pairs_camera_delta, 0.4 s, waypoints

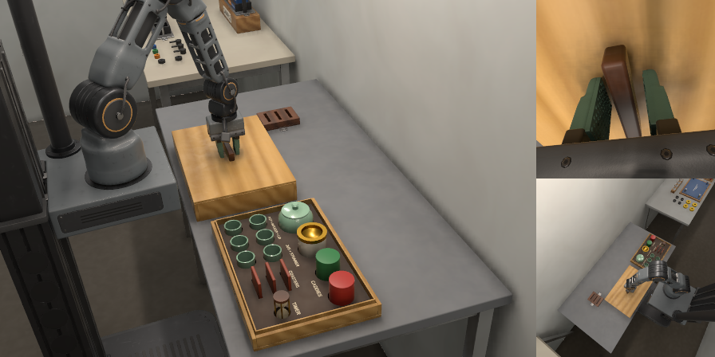R -111 -80 1692, 7 84 54, -96 20 -19, 33. Base. Camera 1725, -7 -83 -55

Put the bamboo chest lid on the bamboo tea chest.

position x=+0 y=+0 z=+0 grip=-27 | base forward=+0 left=+0 turn_left=+0.0
